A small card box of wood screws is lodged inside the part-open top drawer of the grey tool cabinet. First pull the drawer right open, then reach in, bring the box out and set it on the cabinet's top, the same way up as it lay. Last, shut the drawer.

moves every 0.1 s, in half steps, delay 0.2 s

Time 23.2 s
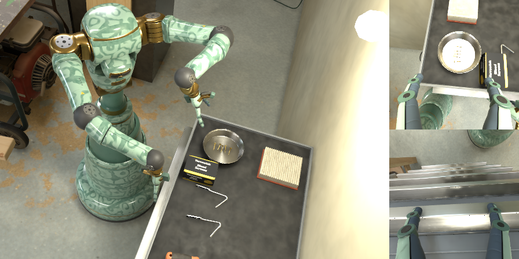C553 R507818417516599495529500596083t500451596i500550597e445761447 L540767462549586488476500403083t500547597i500453597e552733522

R437478520e424472474
R428460523t500499500e421462477
R437446522e428462486
R451438516e445468493
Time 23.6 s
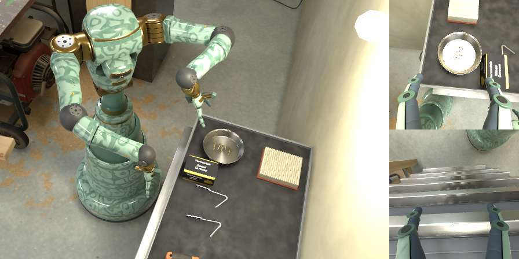C553 R498815419517598495529500596083t500451596i500549597e435757443 L541767462549586488476500403083t500547597i500453597e552733522

R465446513500498500500e463472497
R475460510
R487478506
hold
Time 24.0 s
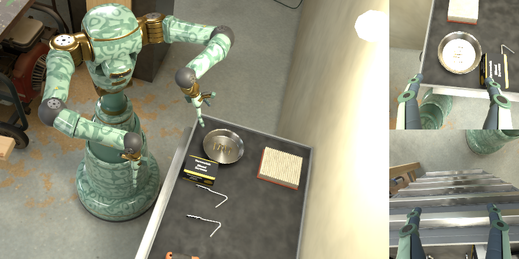C553 R488803422517598495528500596083t500450596i500549597e422750441 L541767462549586488476500403083t500547597i500453597e552733522

hold
R497498501
hold
hold
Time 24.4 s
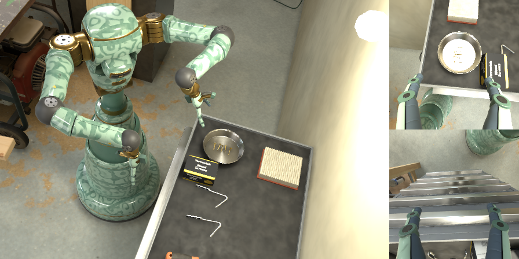C553 R488802423517598495528500596083t500450596i500549597e420748441 L541767462549586488476500403083t500547597i500453597e552733522

hold
hold
hold
hold
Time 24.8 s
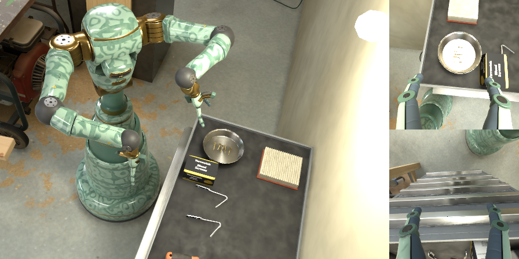C553 R487801423517598495528500596083t500450596i500549597e420748441 L541767462549586488476500403083t500547597i500453597e552733522

done
